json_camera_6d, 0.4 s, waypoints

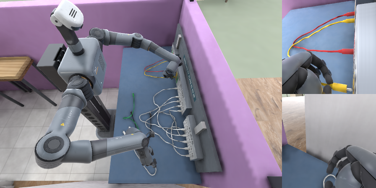R 73 373 757, 44 38 81, 10 88 -47, 6, tips 17 31 108, 25 62 109, 6 44 75, -13 40 66. L 268 -149 1170, 42 56 72, 54 49 -69, 0, tips 15 -36 108, 24 -51 109, 6 -44 68, -13 -42 61. Base. Camera 984, -4 -53 -85
{"right": {"position": [0.073, 0.373, 0.757], "rotation": [0.894, -0.287, -0.345, 0.102, 0.878, -0.467], "gripper": 0.006, "thumb": [0.017, 0.031, 0.108], "index": [0.025, 0.062, 0.109], "middle": [0.006, 0.044, 0.075], "ring": [-0.013, 0.040, 0.066]}, "left": {"position": [0.268, -0.149, 1.170], "rotation": [0.732, -0.675, 0.097, 0.539, 0.485, -0.689], "gripper": 0.000, "thumb": [0.015, -0.036, 0.108], "index": [0.024, -0.051, 0.109], "middle": [0.006, -0.044, 0.068], "ring": [-0.013, -0.042, 0.061]}, "base": [0.000, 0.000, 0.000]}

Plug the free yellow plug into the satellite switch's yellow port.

{"right": {"position": [0.074, 0.373, 0.757], "rotation": [0.894, -0.287, -0.344, 0.102, 0.878, -0.468], "gripper": 0.006, "thumb": [0.017, 0.030, 0.108], "index": [0.025, 0.063, 0.109], "middle": [0.006, 0.044, 0.074], "ring": [-0.013, 0.040, 0.066]}, "left": {"position": [0.278, -0.148, 1.168], "rotation": [0.732, -0.674, 0.097, 0.538, 0.485, -0.689], "gripper": 0.001, "thumb": [0.018, -0.040, 0.105], "index": [0.023, -0.046, 0.106], "middle": [0.006, -0.044, 0.067], "ring": [-0.014, -0.042, 0.060]}, "base": [0.000, 0.000, 0.000]}
